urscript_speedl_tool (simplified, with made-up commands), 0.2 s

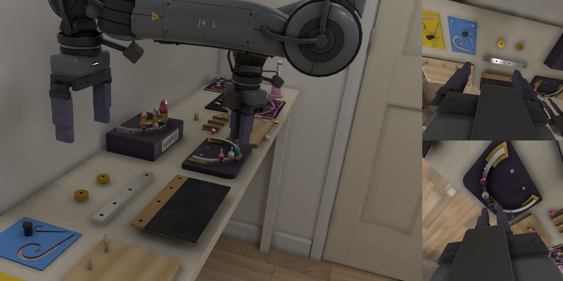R 96 358 896, -1 100 -1, -63 0 77, 20. L -197 256 648, 0 100 0, 33 0 94, 94. Base. Camera 1247, 3 38 92, 100 -8 0

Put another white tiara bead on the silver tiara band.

right: speedl(in_tool([-0.116, 0.042, -0.116, -0.01, -0.01, 0.67]), a=5)
right: rq_move(184)
left: speedl(in_tool([0.000, 0.000, 0.000, 0.00, 0.00, 0.00]), a=5)
left: rq_move(0)
set_base([0.000, 0.000, 0.00])
